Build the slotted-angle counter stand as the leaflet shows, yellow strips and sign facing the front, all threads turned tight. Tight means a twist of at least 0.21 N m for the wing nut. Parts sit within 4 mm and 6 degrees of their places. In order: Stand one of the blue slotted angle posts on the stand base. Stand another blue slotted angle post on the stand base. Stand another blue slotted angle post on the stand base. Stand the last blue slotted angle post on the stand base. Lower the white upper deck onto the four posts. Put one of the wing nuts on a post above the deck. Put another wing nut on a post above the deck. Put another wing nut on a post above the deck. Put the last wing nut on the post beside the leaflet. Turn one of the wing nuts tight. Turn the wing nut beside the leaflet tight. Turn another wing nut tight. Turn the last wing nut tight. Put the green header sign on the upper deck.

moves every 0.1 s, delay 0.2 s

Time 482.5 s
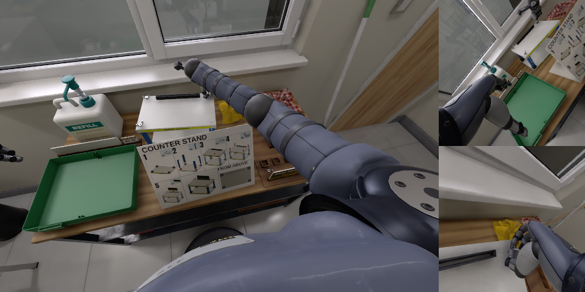C557 R487635413500600500555501584002t517534606i519556607m507545563r490543556l478542551e526580330 L369588286500600500482500402096t515512623i521396625m504394625r487393621l472396602e367548185 E480557

hold
hold
hold
hold
R500499500
hold
hold
hold
hold
R500498500
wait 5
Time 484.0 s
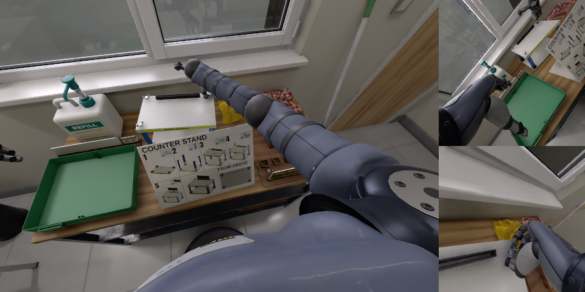C557 R487635413500600499555501584002t517534606i519557608m507545563r490543556l478542551e526580330 L369588286500600500482500402096t515512623i521396625m504394625r487393621l472396602e367548184 E480557

hold
hold
hold
hold
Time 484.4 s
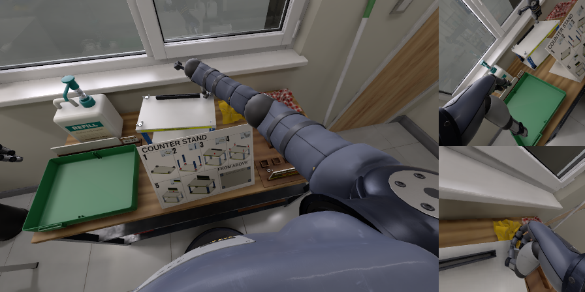C557 R487635413500600500555501584002t517534606i519557607m507545563r490543556l478542551e526580330 L369588286500600500482500402096t515512623i521396625m504394625r487393621l472396602e367548184 E480557

Rt500504498i501496498
Rt500501499i500499499
Rt500499500i500501500
Rt500497500i500502500
Rt500496502i500503500
